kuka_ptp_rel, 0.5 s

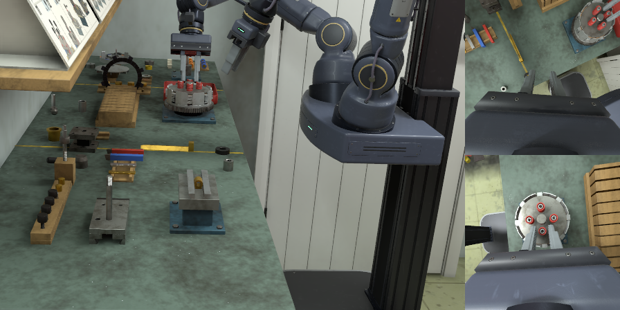R joints 26 54 60 91 -44 58 -45, 507 -38 100, 1 49 -87, 100 -4 -1, 24. L joints -27 0 -29 114 -7 44 -33, 428 237 194, 36 -22 -91, -51 -86 1, 30. Torso joints 504. Base. Camera 606 1759 507, -12 -94 -33, -99 11 7

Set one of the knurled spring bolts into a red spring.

R: PTP_REL {A1 4.46, A2 -7.46, A3 -1.17, A4 2.69, A5 0.09, A6 -5.93, A7 13.61}
L: PTP_REL {A1 -0.01, A2 -0.01, A3 0.01, A4 -0.05, A5 -0.01, A6 0.07, A7 0.01}
